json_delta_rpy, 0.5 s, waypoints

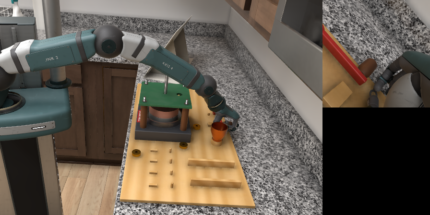R 152 760 924, 0 0 -100, 14 99 0, 3, tips 18 33 107, 19 58 108, 7 44 66. Base. Camera 980 180 1556, -82 31 -49, 31 95 8

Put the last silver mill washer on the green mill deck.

{"arm": {"position": {"x": -13.5, "y": -12.6, "z": 77.1}, "rotation": {"roll": 0.1, "pitch": 0.0, "yaw": 0.8}, "grip": 0.00, "thumb": {"thumb_x": 0.1, "thumb_y": 3.7, "thumb_z": -1.8}, "index": {"index_x": 0.7, "index_y": -3.8, "index_z": -2.0}, "middle": {"middle_x": 0.0, "middle_y": 1.0, "middle_z": -2.5}}}
